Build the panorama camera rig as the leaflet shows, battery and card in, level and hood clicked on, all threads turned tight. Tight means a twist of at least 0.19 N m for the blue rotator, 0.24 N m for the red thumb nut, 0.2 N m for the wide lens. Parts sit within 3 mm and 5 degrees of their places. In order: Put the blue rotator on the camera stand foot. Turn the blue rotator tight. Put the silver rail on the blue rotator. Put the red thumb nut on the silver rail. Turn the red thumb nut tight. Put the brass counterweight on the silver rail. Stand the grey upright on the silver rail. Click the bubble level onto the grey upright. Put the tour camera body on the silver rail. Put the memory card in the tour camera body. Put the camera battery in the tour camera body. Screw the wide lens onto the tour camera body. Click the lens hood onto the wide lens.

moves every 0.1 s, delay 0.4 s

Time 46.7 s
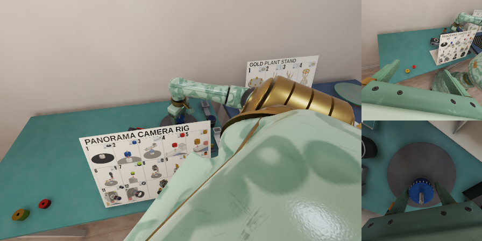C551 R495646368499600500458499409066e562585339 L364557233522565573595503469110e396551145 E446550

R500500500500441500500e500500500
R500499500500442501500
R500499500500442501500e501501499
R501499500500442500500
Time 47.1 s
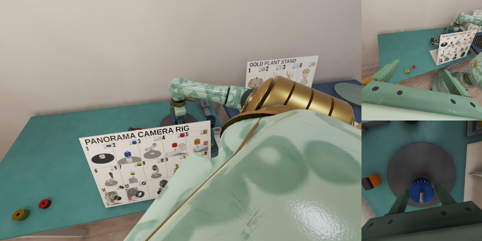C551 R496646368499600499540500408066e562585339 L364557233522565573595503469110e396551145 E446550

R500500500500441500500
R500500500500441500500e500501499
R500500500500442501500
R500500499500442501500
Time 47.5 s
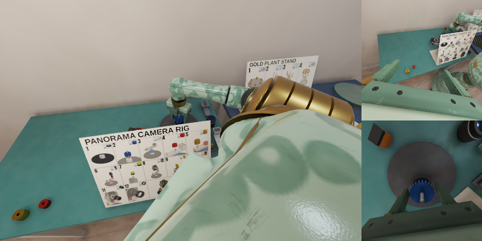C551 R496646368499600499595501469066e563585339 L364557233522565573595503469110e396551145 E446550

R501499500500442500500e500501500
R500499500500442500500
R500500500500441500500
R500500500500454501500
